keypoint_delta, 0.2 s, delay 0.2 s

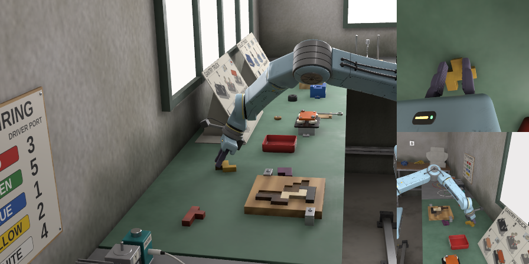R 32 611 1641, -48 88 0, -1 0 100, 30. Base. Camera 638, -2 30 95, 100 5 0

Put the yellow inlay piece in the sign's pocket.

R500503500500499530500499470 B500500500
